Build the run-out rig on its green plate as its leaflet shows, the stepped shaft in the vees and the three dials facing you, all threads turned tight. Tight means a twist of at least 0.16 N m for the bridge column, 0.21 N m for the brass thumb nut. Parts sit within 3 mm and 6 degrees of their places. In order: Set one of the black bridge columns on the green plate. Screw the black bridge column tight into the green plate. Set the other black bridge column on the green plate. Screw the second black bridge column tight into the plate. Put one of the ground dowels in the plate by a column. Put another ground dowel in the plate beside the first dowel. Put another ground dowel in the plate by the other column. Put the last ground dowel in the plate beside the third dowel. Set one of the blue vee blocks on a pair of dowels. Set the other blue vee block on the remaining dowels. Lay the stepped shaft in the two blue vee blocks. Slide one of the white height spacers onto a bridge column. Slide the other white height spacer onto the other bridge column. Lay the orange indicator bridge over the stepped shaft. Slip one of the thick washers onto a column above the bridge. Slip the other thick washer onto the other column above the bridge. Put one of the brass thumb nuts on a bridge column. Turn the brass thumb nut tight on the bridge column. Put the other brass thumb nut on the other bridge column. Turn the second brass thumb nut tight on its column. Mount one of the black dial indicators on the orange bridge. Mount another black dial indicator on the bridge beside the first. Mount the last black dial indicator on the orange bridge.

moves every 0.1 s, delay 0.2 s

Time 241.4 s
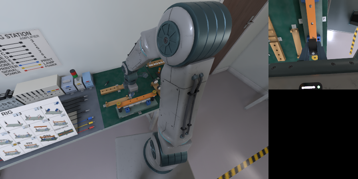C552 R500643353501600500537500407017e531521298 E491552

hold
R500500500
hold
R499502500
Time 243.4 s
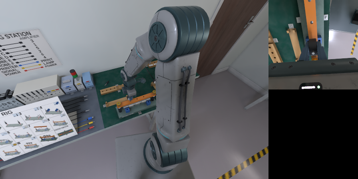C552 R499653353500600500537500407017e528525307 E491552

R500506500
R500505500
R500505500
R500505500
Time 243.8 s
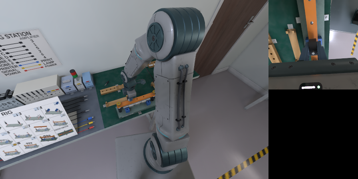C552 R499655353500600500537500407017e527526309 E491552

R500505500
R500504500
hold
R500501500
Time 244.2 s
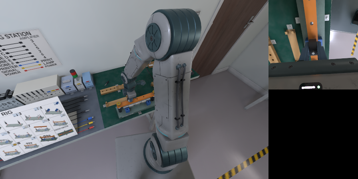C552 R499658353500600500537500407018e526527311 E491552

hold
hold
R500500500
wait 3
R500500500500500500510
R500500500500500500508
hold
hold
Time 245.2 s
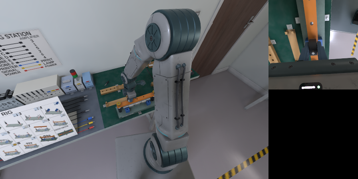C552 R499658353500600500537500407026e526527311 E491552

R500496500
R500486500
R500474500
R501464500
R504461502
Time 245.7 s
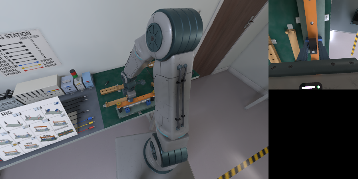C552 R499655353500600500537500407025e527526309 E491552

R512469508
R524482516500500500510
R539496526
R549506532
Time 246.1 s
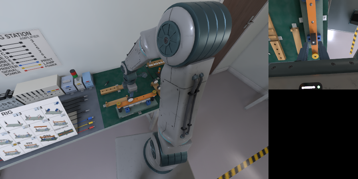C552 R501640354500600500537500407025e531521298 E491552

R553512535
R553515536
R554515536500500500500
R554515535
